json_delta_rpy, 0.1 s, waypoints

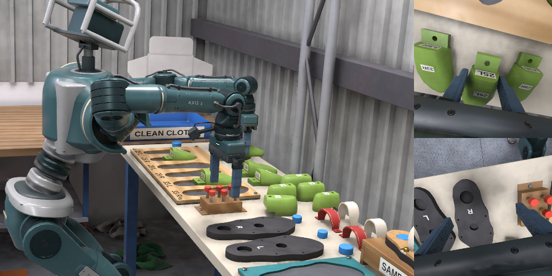R 250 -481 115, 1 0 -100, 1 100 0, 110. L 553 3 61, 0 -1 -100, 8 100 -1, 51. Base. Camera -469 -1900 633, 41 88 -24, 91 -41 5

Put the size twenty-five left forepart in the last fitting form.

{"right": {"position": {"x": 0.2, "y": 0.1, "z": 0.4}, "rotation": {"roll": -0.2, "pitch": 0.3, "yaw": 0.3}}, "left": {"position": {"x": -96.8, "y": 84.3, "z": 27.0}, "rotation": {"roll": 0.8, "pitch": -0.4, "yaw": -0.3}, "grip": 0.38}, "base": {"forward": 0.3, "left": -0.2, "turn_left": 0.0}}
